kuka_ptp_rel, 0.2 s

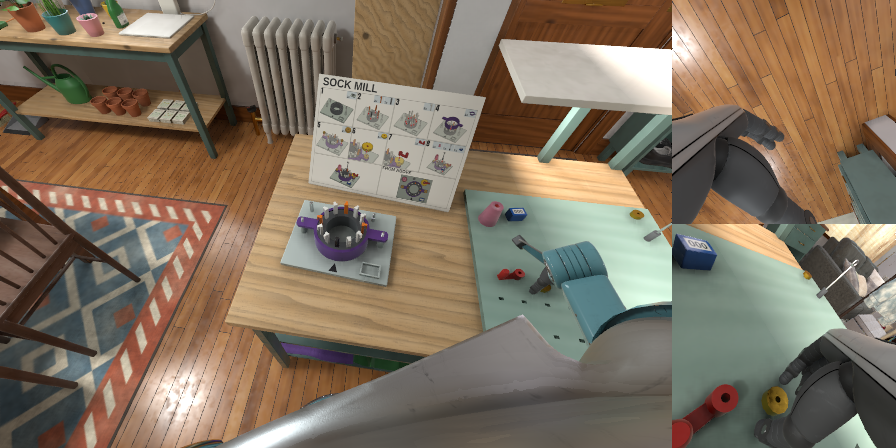R joints -26 19 32 110 -4 -78 72, 200 -572 810, 0 0 -100, 1 -100 0, 29, tips 15 16 124, 15 78 125, 6 43 74. L joints -44 15 -2 64 2 -54 1, -259 381 640, -95 20 -25, -27 -9 96, 96, tips 15 12 123, 21 -106 124, 4 -106 125. Torso joints 380. Base. Head -21 54. Camera 113 -26 1427, 55 -21 -81, -36 -93 0

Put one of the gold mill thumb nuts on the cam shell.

R: GRIP(22.5)
R: SET_thumb({thumb_x 0.0, thumb_y 2.0, thumb_z 0.0})
R: SET_index({index_x 0.0, index_y -2.0, index_z 0.0})
